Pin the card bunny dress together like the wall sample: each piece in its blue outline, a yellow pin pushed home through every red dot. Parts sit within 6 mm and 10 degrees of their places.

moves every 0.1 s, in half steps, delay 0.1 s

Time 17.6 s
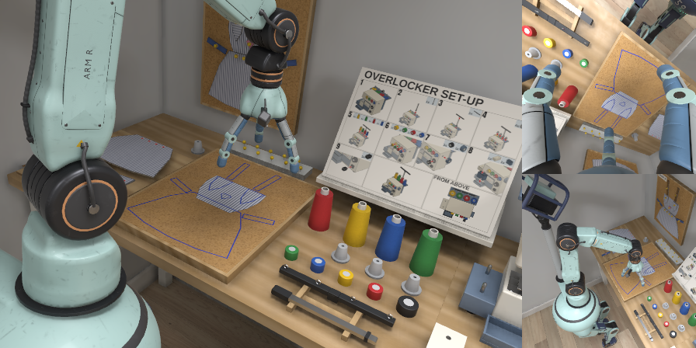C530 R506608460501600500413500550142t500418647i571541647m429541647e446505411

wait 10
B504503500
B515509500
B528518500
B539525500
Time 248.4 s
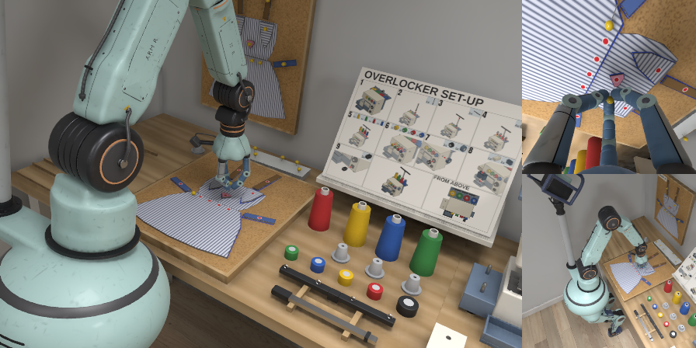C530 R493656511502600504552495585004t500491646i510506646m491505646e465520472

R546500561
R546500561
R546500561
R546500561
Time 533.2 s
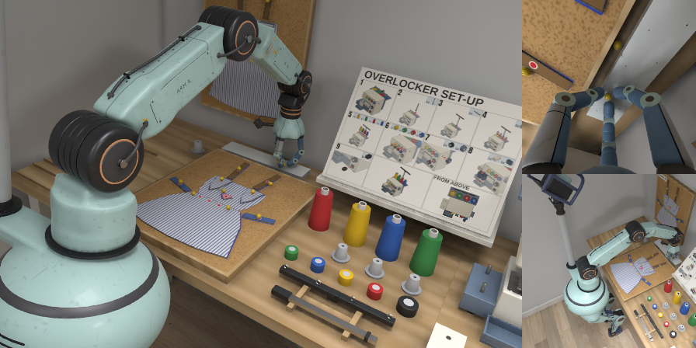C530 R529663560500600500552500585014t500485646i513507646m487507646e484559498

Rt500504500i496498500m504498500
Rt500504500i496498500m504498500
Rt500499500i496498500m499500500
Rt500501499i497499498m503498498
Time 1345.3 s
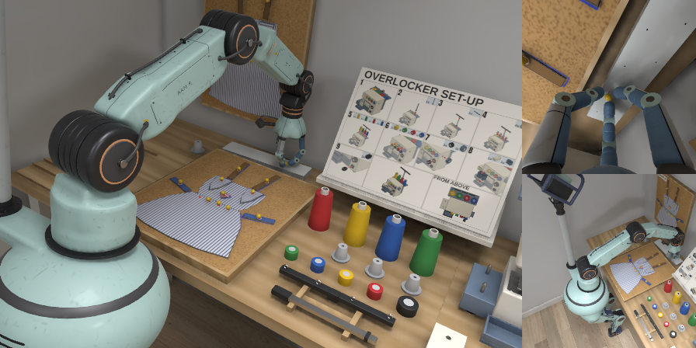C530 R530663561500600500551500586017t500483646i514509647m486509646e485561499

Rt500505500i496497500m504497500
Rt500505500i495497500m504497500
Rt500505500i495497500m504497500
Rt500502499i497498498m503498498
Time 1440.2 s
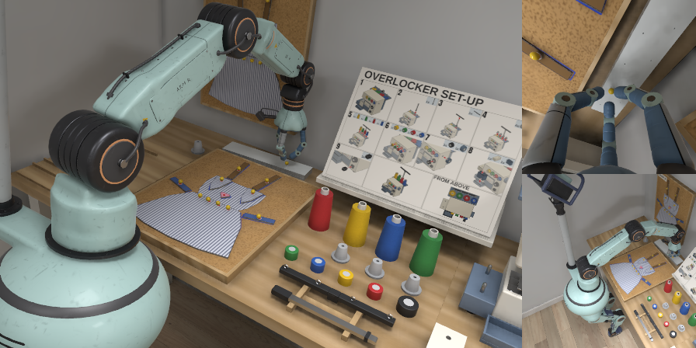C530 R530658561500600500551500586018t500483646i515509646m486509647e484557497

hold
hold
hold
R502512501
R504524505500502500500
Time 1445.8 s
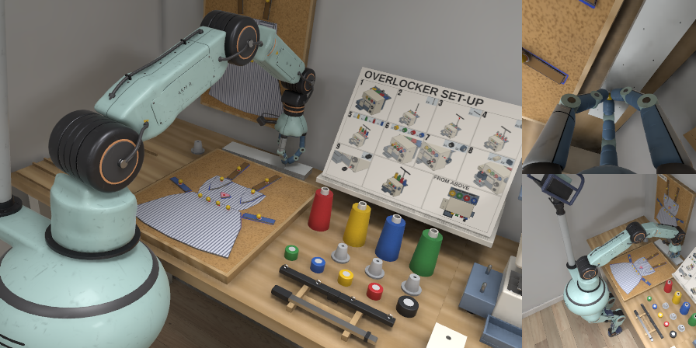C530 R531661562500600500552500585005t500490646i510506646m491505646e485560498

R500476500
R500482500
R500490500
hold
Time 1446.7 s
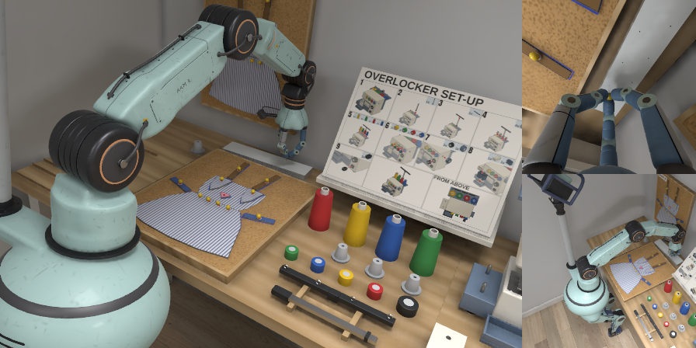C530 R529655560500600500552500585005t500490646i510506646m491505646e482553496

R438494430501500498500
R430498421501500498500
R431500419501500498500
R431500419501500498500
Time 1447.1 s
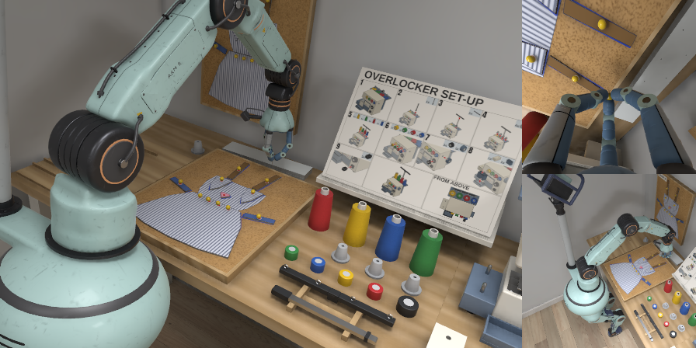C530 R516653545502600502552497585005t500490646i510506646m491505646e474535486

R431502419
R431502419502500501500
R431502419503500500500
R430500421
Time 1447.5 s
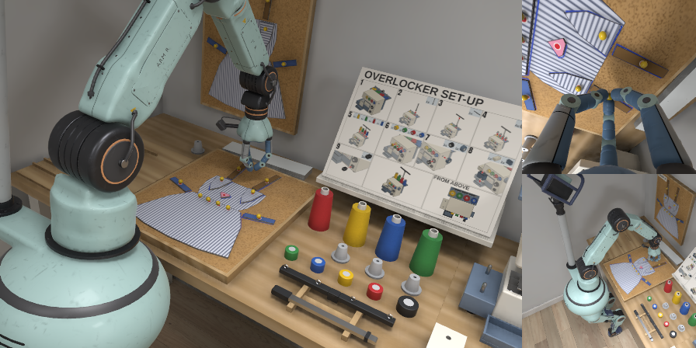C530 R501654527503600504552495585005t500490646i510506646m491505646e466524477

R432500425500500500500
R448500440500500500500
R465502458500500500500
R481502478
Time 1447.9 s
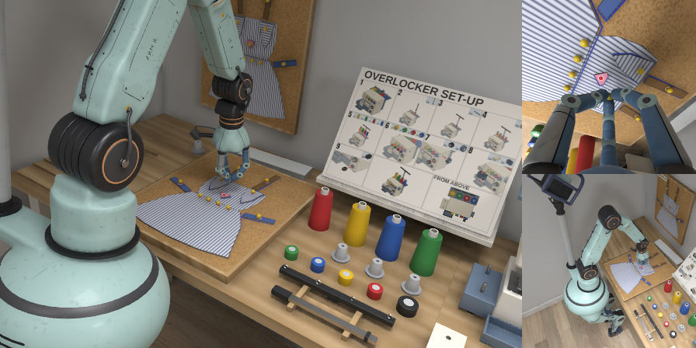C530 R488654513504600506552493585005t500490646i510506646m491505646e460517470

hold
hold
hold
R503504502
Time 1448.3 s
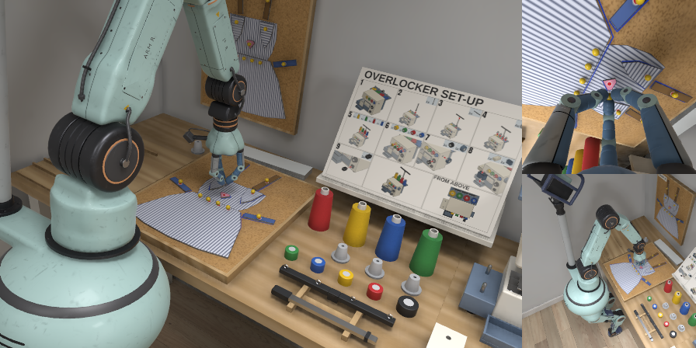C530 R487654511504600505552494585005t500490646i510506646m491505646e460517469

R505506504502500501500
hold
R502502501
hold
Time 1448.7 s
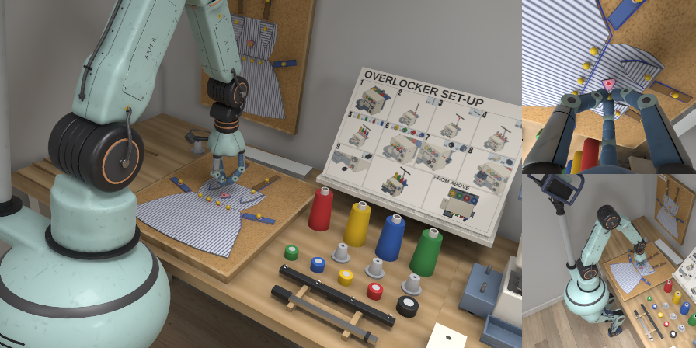C530 R487655512503600506552493585005t500490646i510506646m491505646e461518470

hold
hold
R500532500
R500562500
R500548500
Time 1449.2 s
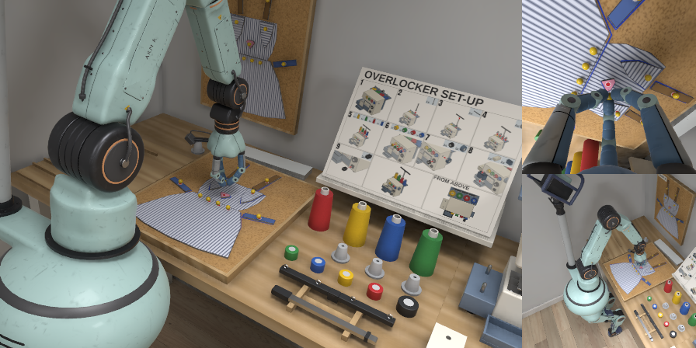C530 R487660511503600506552493585005t500490646i510506646m491505646e464521475

hold
hold
hold
R500500503t500506497i492495495m509496495
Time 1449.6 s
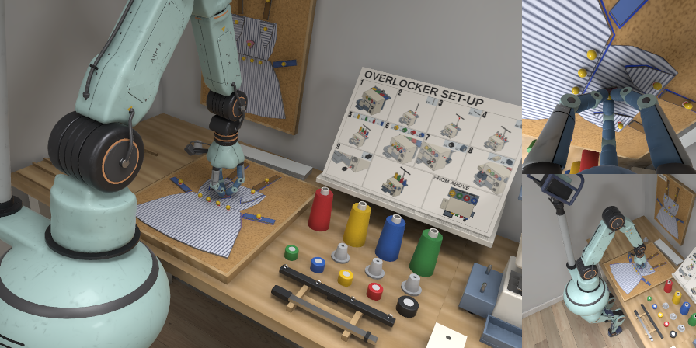C530 R487663512503600506552493585005t500490645i510506645m491505646e465522476

R500496503496500502500t500502499i497498498m503499498
R500492503494500505500t500499500i501501500m499501500
R500488503492500504500t500497500i503502500m497502500
R499488502493500502500
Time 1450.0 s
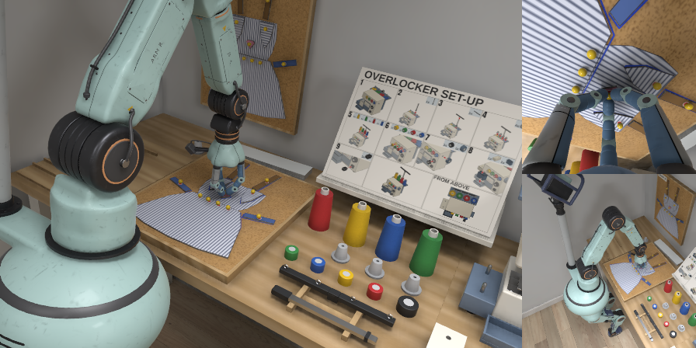C530 R487662512501600503552497585006t500489646i510506645m490505646e465522476

R499492502496500502500t500497500m497502500
Rt500497501i501501501
Ri501500501m498501501
Ri501500501m499501501
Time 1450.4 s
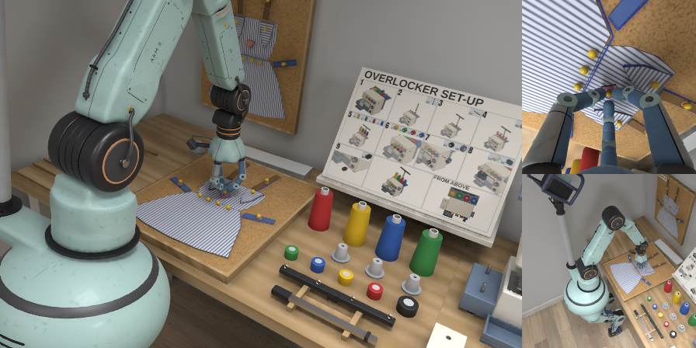C530 R487661512500600500552500585015t500485647i513508646m486508647e464522476

Rt500499500
hold
Rt500505500i496498500m505498500
Rt500505500
R502502501i496498500m505497500
Rt500505500i496497500m505497500
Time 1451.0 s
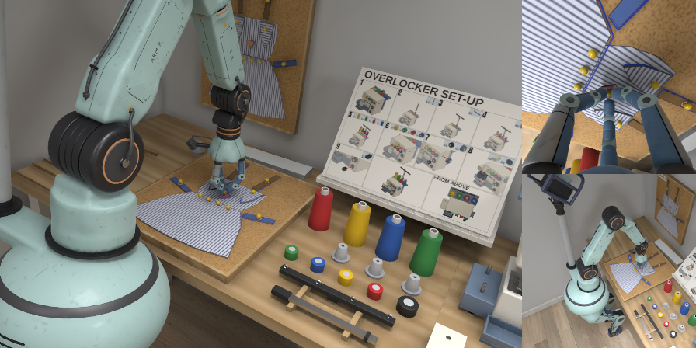C530 R487661512500600500552500585007t500489646i510506647m490506647e464522476

R500500500t500505500i496497500m505497500
Rt500505500i495497500m505497500
Ri497498500m502498499
Rt500505497i493496496m507495495
Rt500507496i492495494m509494494
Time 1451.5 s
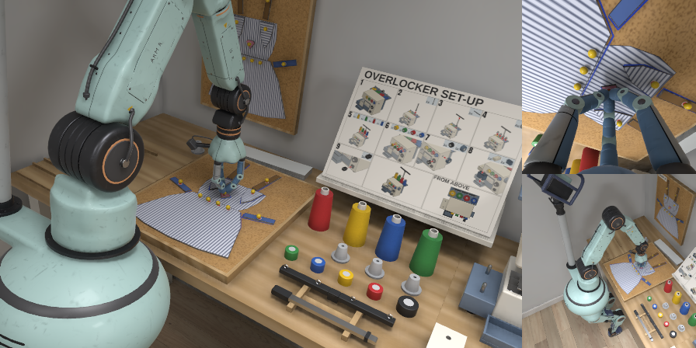C530 R487661512500600500552500585000t500493647i507504647m494504647e464522476

R500506500t500507496i491495494m510494494
R500512500t500508497i491495495
R500514500t500507497i492496496
R498514499
R498514499m509494495
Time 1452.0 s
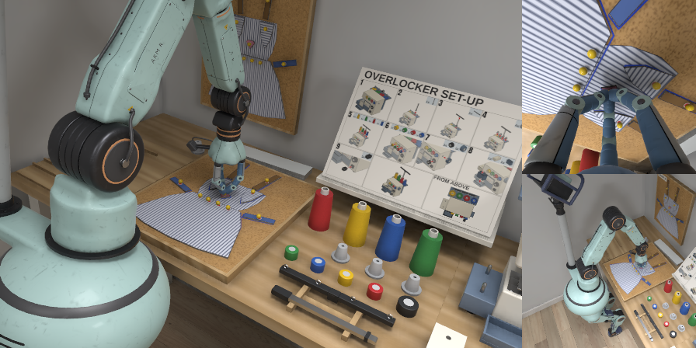C530 R488662512500600500552500585000t500494647i506503646m494504647e465523477

Rt500506497
R500514500
hold
hold
R500506500t500503499i496498498m505497498
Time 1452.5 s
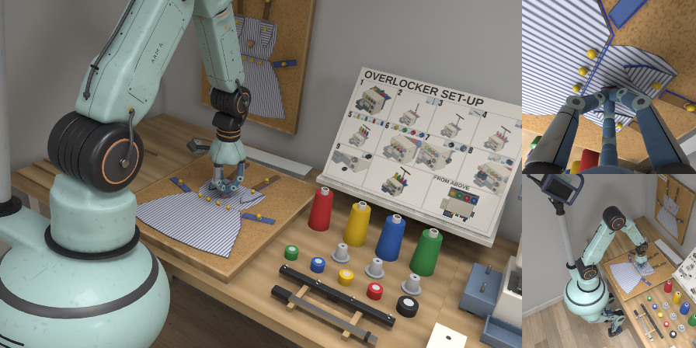C530 R488662512500600500552500585000t500494646i506502646m494504647e465523477

R500494500t500500501i499500500m501500500
R502478501t500498500i502501500m498501500
R504462501t500486499i512508500m488506499
R512444497t500475499i522513500m479512499
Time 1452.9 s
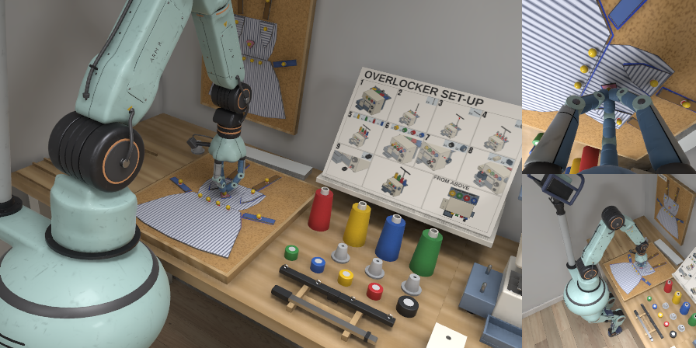C530 R488658512500600500552500585004t500490647i509504647m491506647e463521474

R522438494t500471500i530518500m470517500
R529458495t500463500i534520500m466520500
R532482494t500466500i530518500m469517500
R521496496
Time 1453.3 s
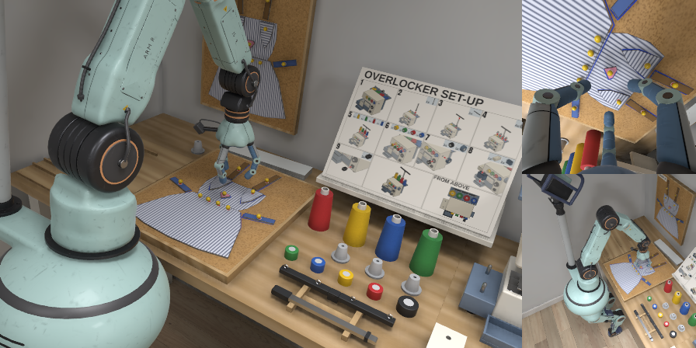C530 R494648511500600500552500585086t500449647i544525647m456526648e462517468

R507500500
hold
Rm499501499
hold
hold
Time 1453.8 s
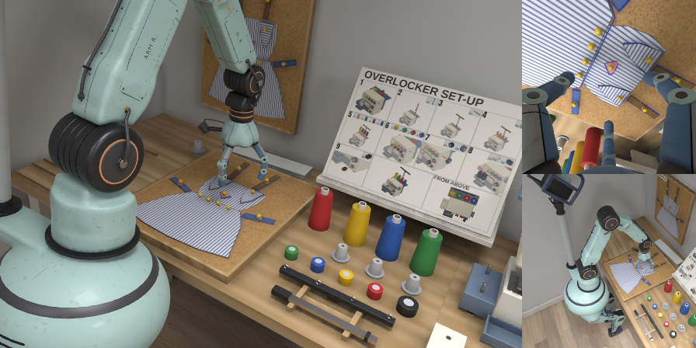C530 R495648511500600500552500585109t500437647i554531647m446531647e462517468

R483486487t500495500i505503500m495503500
R462472474t500482499i515509499m485509500
R447460464t500481499i516509499m484509500
R439454458t500486499i512507499
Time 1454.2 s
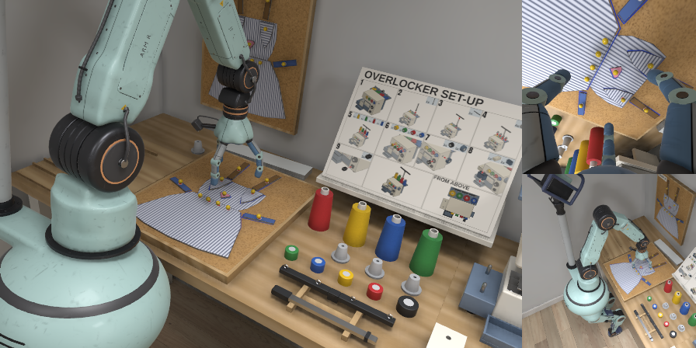C530 R488643506500600500552499585138t500422647i566538647m433538647e456512461

R436450456
R439452458m499501500
R448460465
R461470472
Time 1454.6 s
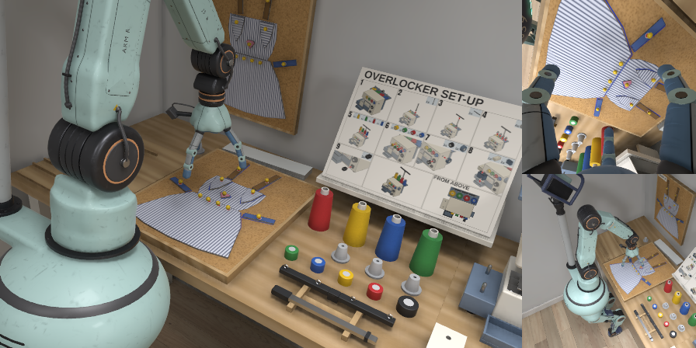C530 R475633497501600501552499585142t500417646i571541646m429541646e445506446

R478484486
hold
hold
hold
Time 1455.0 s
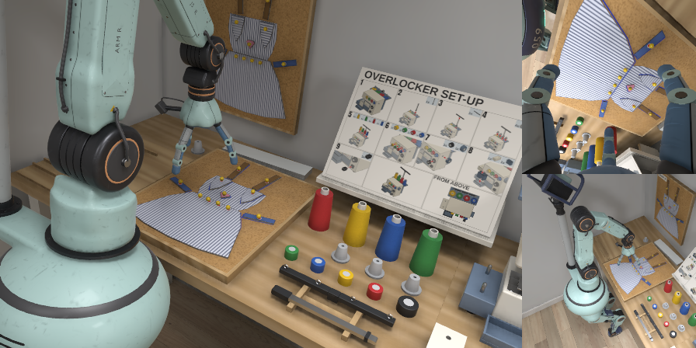C530 R472631495500600500552500585142t500417646i571541646m429541646e443505443

hold
hold
hold
hold
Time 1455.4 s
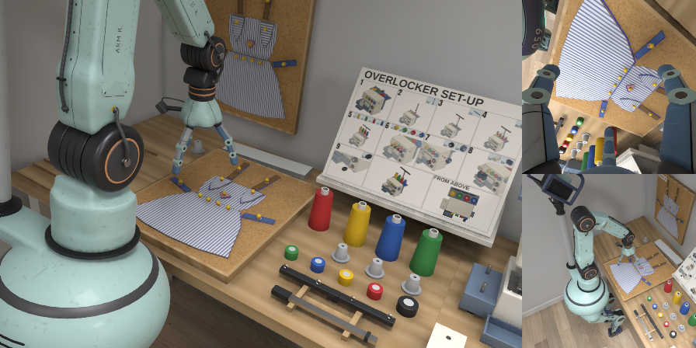C530 R472631495500600500552500585142t500417646i571541646m429541646e443505443

hold
hold
hold
hold
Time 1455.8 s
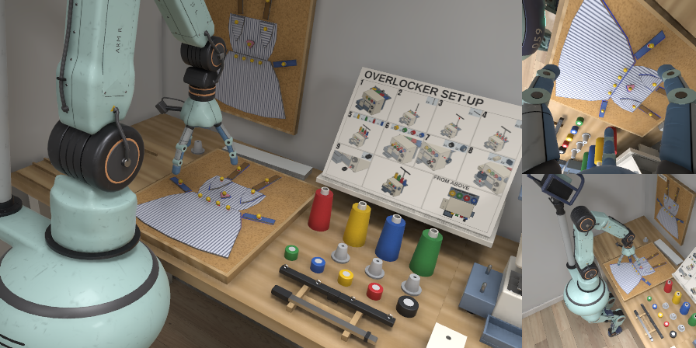C530 R472631495500600500552500585142t500417646i571541646m429541646e443505443

done
